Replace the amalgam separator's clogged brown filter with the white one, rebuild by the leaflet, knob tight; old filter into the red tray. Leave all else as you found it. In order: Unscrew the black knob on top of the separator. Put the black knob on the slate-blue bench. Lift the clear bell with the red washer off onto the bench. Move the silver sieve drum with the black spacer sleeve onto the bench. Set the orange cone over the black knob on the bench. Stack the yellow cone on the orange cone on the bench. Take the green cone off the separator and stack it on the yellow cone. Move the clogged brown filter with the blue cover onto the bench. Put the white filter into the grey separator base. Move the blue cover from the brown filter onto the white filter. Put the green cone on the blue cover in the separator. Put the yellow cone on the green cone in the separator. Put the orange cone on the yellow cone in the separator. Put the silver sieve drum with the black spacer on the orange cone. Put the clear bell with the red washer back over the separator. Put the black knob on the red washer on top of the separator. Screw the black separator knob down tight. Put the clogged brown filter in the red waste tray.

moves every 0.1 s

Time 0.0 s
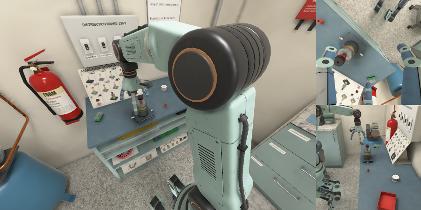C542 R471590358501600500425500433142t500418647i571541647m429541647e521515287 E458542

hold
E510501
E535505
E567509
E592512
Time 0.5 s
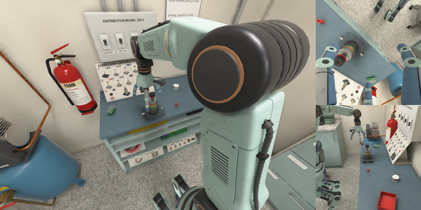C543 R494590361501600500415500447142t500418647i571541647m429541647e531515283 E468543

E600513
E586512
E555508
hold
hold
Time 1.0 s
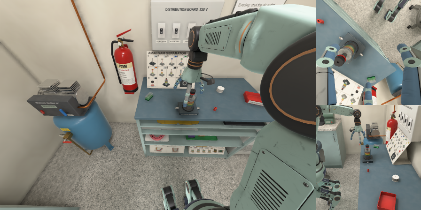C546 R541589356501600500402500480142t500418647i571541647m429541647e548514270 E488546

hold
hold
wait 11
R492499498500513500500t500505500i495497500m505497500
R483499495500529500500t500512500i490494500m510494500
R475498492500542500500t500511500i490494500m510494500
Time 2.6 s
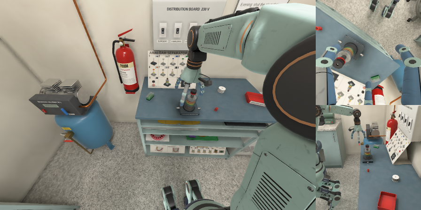C546 R538589355501600500400501502135t500424647i565538647m435538647e548514269 E489546

R470497491500551500500t500509499i491495499m509495499
R467497490499555501500t500506500i491495500m509495500
R467498490499556501500t500505500i490495500m510495500
R467497491500557501500t500506500i490494500m510494500
R468497491500556501500t500507500i490494500m510494500
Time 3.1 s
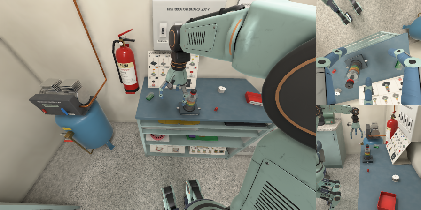C546 R520587350501600500450500587104t500436647i550529647m450529647e546513267 E489546

R468497490500556501500t500508500i490494500m510494500
R467497490499556501500t500508500i490494500m510494500
R467497490499557501500t500508500i490494500m510494500
R467497491500557500500t500509500i490494500m510494500
R467498490500557500500t500509500i490495500m510495500
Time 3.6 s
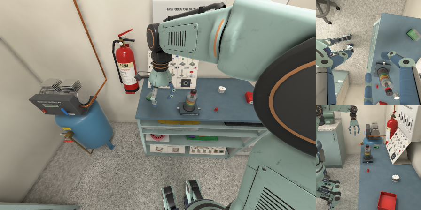C546 R502585345501600500552500585072t500449647i535520647m465520647e542514267 E489546

R467498490500557501500t500511500i495497500m505497500
R467497491500557501500t500512500i496498500m504498500
R467497491499556501500i499499500m501499500
R468497491499555501500t500506499i489494497m511494497
R470497491500553500500t500504500i499500500m501500500
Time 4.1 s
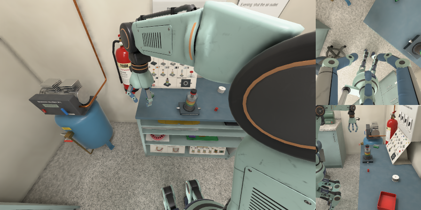C546 R484584339500600500600500495050t500464647i527516646m473516646e537516270 E489546

R476498492500543500500t500508498i491495497m509495497
R482499494500531501500t500502500i504502501m496502501
R488499497500520501500i504502501m496502501
R493499499500512500500
R497500499499506500500
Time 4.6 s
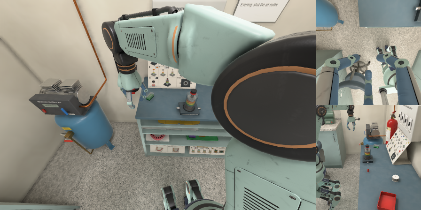C546 R475583337500600501583500444048t500468646i527516646m473516646e533517271 E489546

hold
hold
hold
B500497498
B501493495
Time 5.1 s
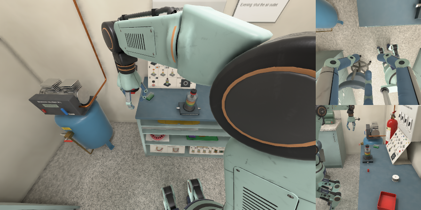C546 R475583337500600500582500443049t500468646i528516647m472516647e533517271 E489546

B502488492
B503483489
B504479486
B505475483
B505471480
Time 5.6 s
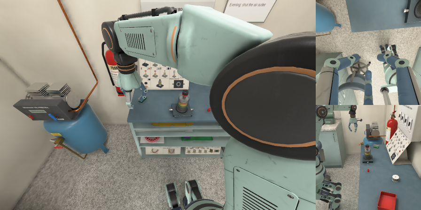C546 R475583337500600500582500443049t500467646i528516647m472516647e533517271 E489546

B505468479
B506466478
B506464476
B506464475
B506464475
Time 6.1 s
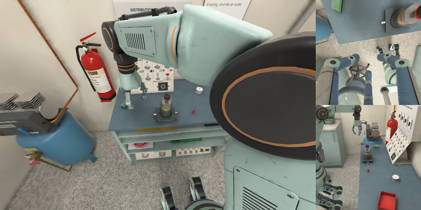C546 R474583337500600500582500443049t500467646i528516647m472516647e532517271 E489546

B506464475
B506465477
B505466478
B505469479
B505473481
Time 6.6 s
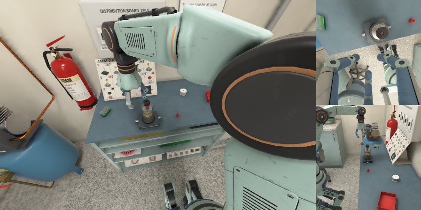C546 R474583337500600500582500443049t500468646i528516647m472516647e532517271 E489546

B504477484
B503481487
B503485490
B502489493
hold
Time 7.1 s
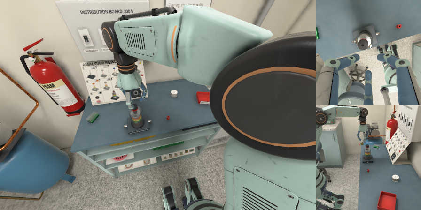C546 R474583336500600500582500443049t500468646i528516647m472516647e532517271 E489546

hold
hold
hold
hold
hold
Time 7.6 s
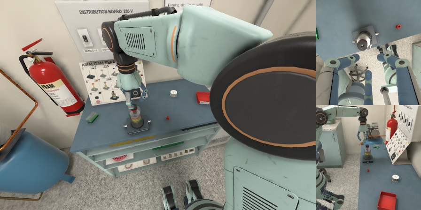C546 R474583337500600500582500443049t500468646i528516647m472516647e532517271 E489546

hold
R497506505
R494513510
R491518515500501500500
R491520516
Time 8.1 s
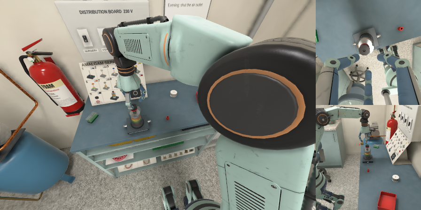C546 R472588340500600499582500443049t500467646i528516647m472516647e530520275 E489546

R494522512
R496522507501501500500
R498517503
R499512501
R500506500
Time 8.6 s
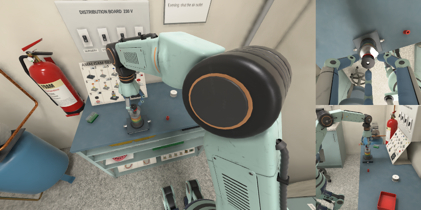C546 R470598344500600500581500442049t500467646i528516647m472516647e527522278 E489546

hold
hold
Rt500504500i496497500m504497500
hold
Rt500504500i496497500m504497500
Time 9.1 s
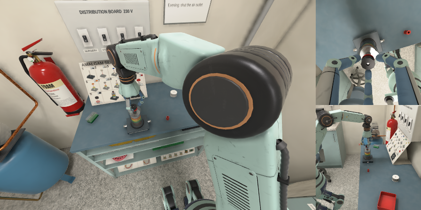C546 R470598344500600500581500442042t500471646i525514647m475514647e527522278 E489546

Rt500504500i495498500m505498500
Rt500504500i495498500m505498500
Rt500504500i495498500m505498500
Rt500504501i496497500m500500499
R500501500500496500500t500502500i496497500m500500499
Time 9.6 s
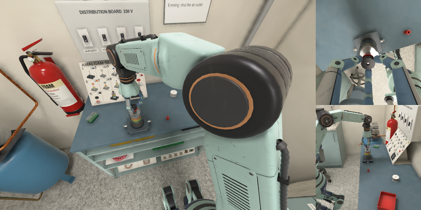C546 R470598344500600500582500442033t500476647i520512647m478513647e527522278 E489546

R500501500500475500500t500502499i496498498m505497498
R500500500500453500500t500506497i492495496m511494496
R500500500500443500500t500508496i491493494m514493495
R500500500500441500500t500509497i490493495m514493495
R500500500500441500500t500510496i488493494m514493494
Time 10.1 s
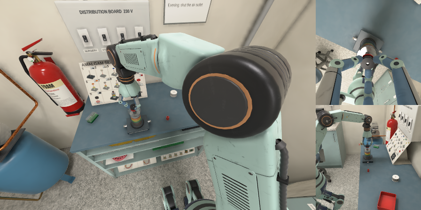C546 R470599344500600500595500530030t500476646i519511646m480511646e527522278 E489546

R500500500500441500500t500511496m514493494
R501500500500441500500
R501500500500442501500
R501499500500441501500i487493494
R501499500501441500500
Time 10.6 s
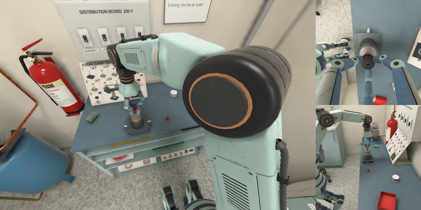C546 R470599344500600500514500599030t500476646i519510646m480511646e527522278 E489546

R501500500501441500500
R502500500500441500500
R502500501500441500500
R502500501501441500500
R502500501501441500500m512492494
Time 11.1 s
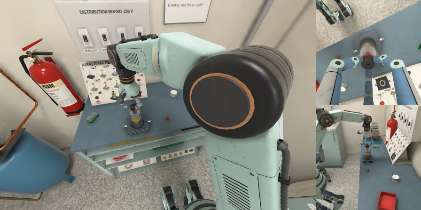C546 R470598344500600500417500556030t500477646i520511647m481512646e527522278 E489546

R502500501500440500500
R501500501500441500500
R501500502501441500500
R501500502501441500500
R501500502501441500500i486492493m512490495
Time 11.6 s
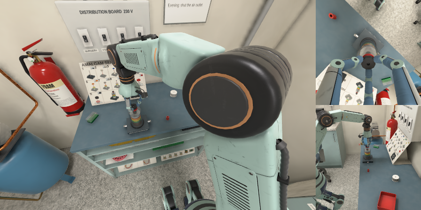C546 R470598344500600499414499450030t500477646i519511647m481512646e527522279 E489546

R501500502501441500500
R501499502501441500500
R500500502501441500500
R500500502501441500500
R500500501501441500500
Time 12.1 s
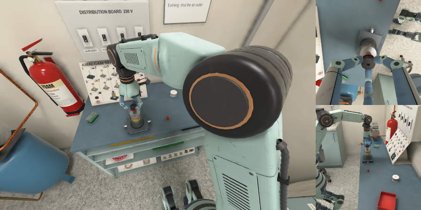C546 R470598344500600500508500400030t500477646i518512646m479512647e527522279 E489546

R500500501501445500500
R500500501500466500500i487490493m514491493
R500500501500488500500
Rt500508497i490492495m512493495
Rt500509496i489491494m514492494
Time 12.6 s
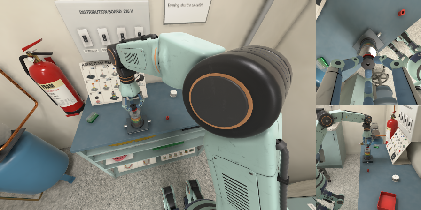C546 R470598344500600500548500412030t500477646i518512646m479512647e527522279 E489546

Rt500507497i491493495m511494495
Rt500503499i497498499m504498499
R500500501500504500500t500499500i501501500m499500500
R500500501500524500500t500497500i503502500m497501500
R500500500500547500500t500495500i504502500m496502500
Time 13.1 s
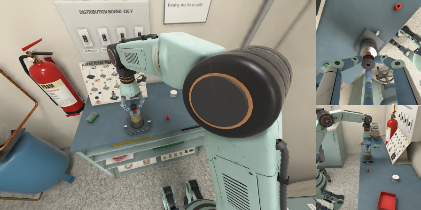C546 R470598344500600500524500403035t500475646i521513646m477514647e527522278 E489546

R500500500500557499500t500495500i506503500m496501499
R500500500500559499500i504502500
R500500500500559500500m499500499
R500500500499560500500i501500500
R500500500499558500500
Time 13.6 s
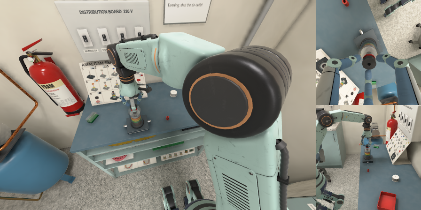C546 R470598344500600500423500436043t500471646i525515646m474514646e527522279 E489546

R500500500500558500500
R500500500500559500500
R500500500500559500500
R500500500499559500500
R500500500499559500500
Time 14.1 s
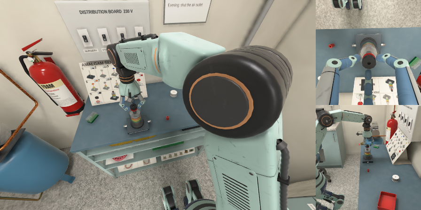C546 R470598344500600500409500542043t500471646i525515646m474514646e527522278 E489546

R500500500500559500500
R500500500500559500500
R500500500500559500500
R500500500500558500500
R500500500500559500500
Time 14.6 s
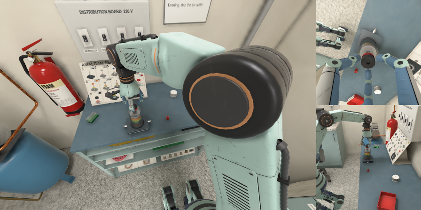C546 R470598344500600500498500600043t500471646i525515646m474514646e527522278 E489546

R500500500500559500500
R500500500500558501500
R500500500500559501500
R500500500499559500500
R500500500499559500500
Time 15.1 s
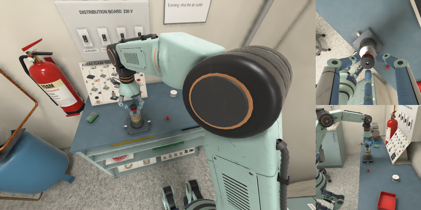C546 R470598344500600500589500545043t500471646i525515646m474514646e527522278 E489546

R500500500500558500500
R500500500500559500500
R500500499500559500500
R500500500500555500500
R500500500500534500500
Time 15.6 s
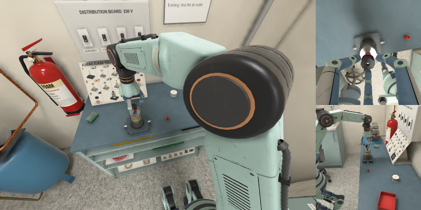C546 R470598344500600500584500446043t500471646i525515646m474514646e527522278 E489546

R500500500499512500500
hold
hold
Rt500504500i496497500m504498500
hold
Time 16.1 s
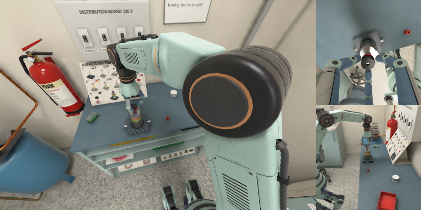C546 R470598344500600500582500442039t500473646i524514647m476514646e527522278 E489546

Rt500504500i496497500
Rt500504500i496498500m504498500
Rt500504500i496498500
R500500500501496500500t500499500i496498500m499501500
R500500500501475500500t500501500i499500500m501500500
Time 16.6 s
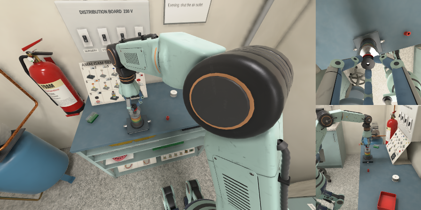C546 R470598344500600500586500449033t500475647i519512647m477513647e527522278 E489546

R500500500500453500500t500505498i495497497m507496497
R500500500500443500500t500510496i491493495m512493495
R500500500500441500500t500512495i487491493m515492493
R500500500500441500500i488491494
R501500500501441500500
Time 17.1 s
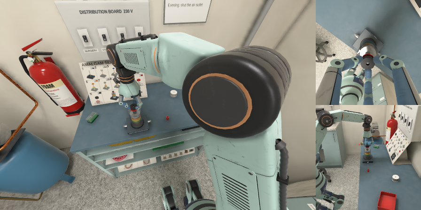C546 R470598344500600500586500551030t500476646i518511646m479512646e527522278 E489546

R501500500501440500500m513493495
R501500500500441500500m512493495
R501500500500441500500
R501500500500441500500
R501500500500441500500
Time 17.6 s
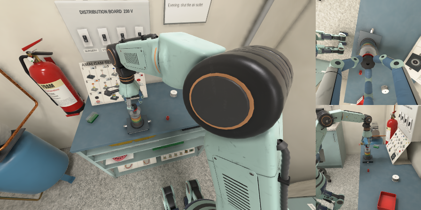C546 R470598344500600500492500600030t500476646i519510646m480512646e527522278 E489546

R502500500500441500500
R502500501501440500500
R502500501501441500500m510491495
R502500501501442500500
R502500501501442499500
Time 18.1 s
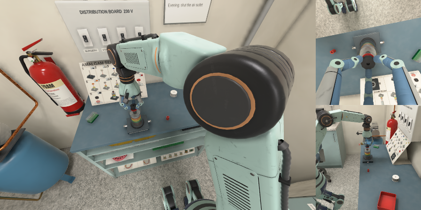C546 R470598344499600500407499536030t500477646i520511647m480512646e527522278 E489546

R502500501501441499500
R501500502500441500500
R501500502500441500500
R501500502501441500500
R501500502501441500500
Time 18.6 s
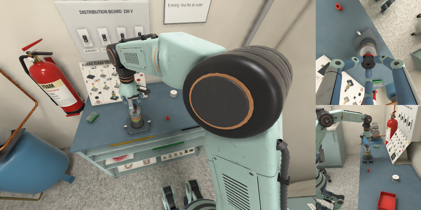C546 R470598344500600500427500431030t500477646i519511646m480512646e527522279 E489546

R501500502501441500500
R501500502501441500500i487490493m511490494
R500500502501441500500
R500500502501441500500
R500500501500445500500
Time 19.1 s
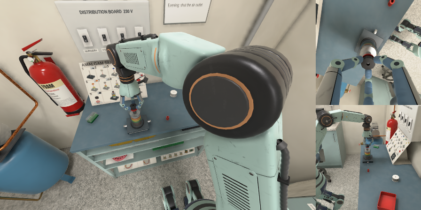C546 R470598344500600500529500404030t500477646i518512646m479512646e527522278 E489546

R500500501500466500500
R500500501500488500500
hold
hold
Rt500507498i493493497m508494497
R500500501501504500500t500502499i498498499m503498499
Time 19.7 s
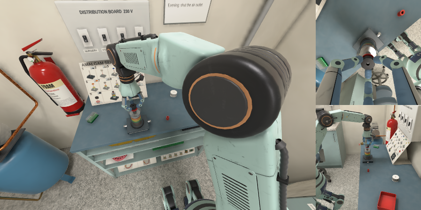C546 R470598344500600499548499412030t500477646i518511646m479512646e527522279 E489546

R500500501500524500500t500499500i501501500m499500500
R500500501500547500500t500497500i503502500m497501500
R500500501500558500500t500496500i503502500m496501500
R500500500500559500500
R500500500499559500500
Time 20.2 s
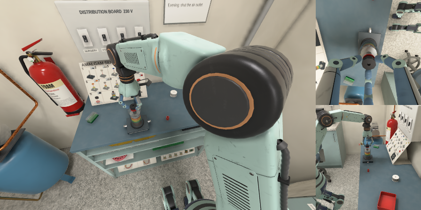C546 R470598344500600500469500405039t500472646i522514647m475514647e527522278 E489546

R500500500499559500500t500499500i503501500
R500500500500559500500t500499500
R500500500500559500500
R500500499499558500500
R500500500499559500500
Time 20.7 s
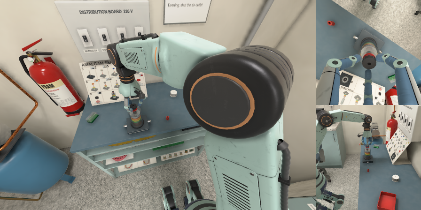C546 R470598344500600500401500486042t500471646i525514647m474514647e527522278 E489546

R500500500500559500500
R500500500500559500500t500499500m500501500
R500500500499559500500
R500500500499559500500
R500500500500559500500
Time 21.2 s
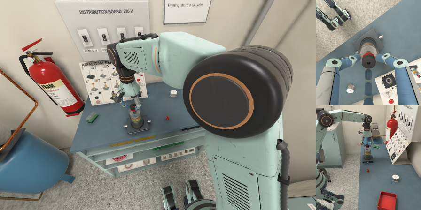C546 R470598344500600500445500583043t500470646i525515647m474515647e527522278 E489546

R500500500500559500500
R500500500500559500500
R500500500499558500500
R500500500499559500500
R500500500500559500500
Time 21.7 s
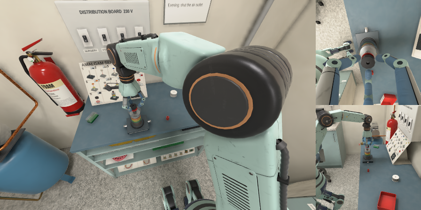C546 R470598344500600500551500586043t500470646i525515647m474515647e527522278 E489546

R500500500500559500500
R500500500500558500500
R500500500500559500500
R500500500500560500500
R500500500500559500500
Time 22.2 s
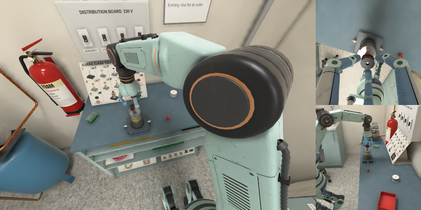C546 R470598344500600500600500491043t500470646i525515647m474515647e527522278 E489546

R500500500500554500500
R500500500500533500500
R500500500500512500500
hold
hold
Rt500504500i496497500m505497500
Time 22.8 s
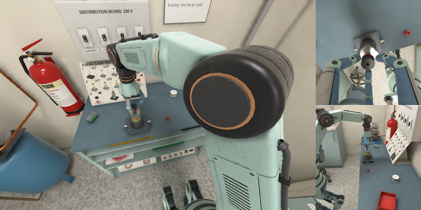C546 R470598344500600500582500442043t500470646i525515647m474515647e527522278 E489546

hold
Rt500504500i496497500
Rt500504500i495498500m500500499
Rt500504500i495498500m500500499
R500500500500496500500t500499500i495498500
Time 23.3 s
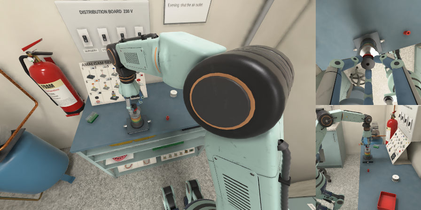C546 R470598344500600500582500443033t500476647i520511647m477514647e527522278 E489546

R500500500500475500500t500503499i496497498m507496498
R500500500500453500500t500507497i492495495m512493496
R499501500500443500500i493494496m510494497
R500500500500441500500t500508497i492494496
R500500499500440500500t500509497i491493496m510494496
